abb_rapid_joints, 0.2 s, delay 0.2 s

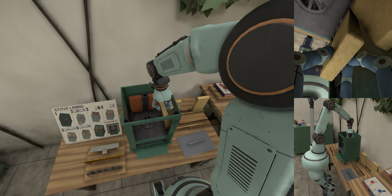R joints -11 12 112 -13 58 110, 387 36 373, -11 -19 -98, -1 -98 19, 17, tips 0 -24 146, 6 12 141, -6 12 141. Torso joints 287. Base. Head -10 49. Camera 48 196 875, 64 -12 -76, -18 -98 0
MoveAbsJ [-11.3,12.0,111.6,-12.7,58.5,109.7], vmax, fine, tool0;
g_MoveTo 17.4;
Set_thumb [0.0,-23.9,146.2];
Set_index [6.1,11.6,141.1];
Set_middle [-5.9,11.7,141.1];
Set_torso [286.8];
Set_base [0.0,0.0,0.0];
Set_head [-10.4,49.1];

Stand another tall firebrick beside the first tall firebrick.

MoveAbsJ [-12.1,11.9,111.9,-14.5,58.3,111.3], vmax, fine, tool0;
g_MoveTo 26.5;
Set_thumb [0.0,-29.1,145.8];
Set_index [10.6,13.9,141.6];
Set_middle [-10.4,13.9,141.5];
Set_base [0.0,-0.1,0.0];
Set_head [-10.6,49.1];
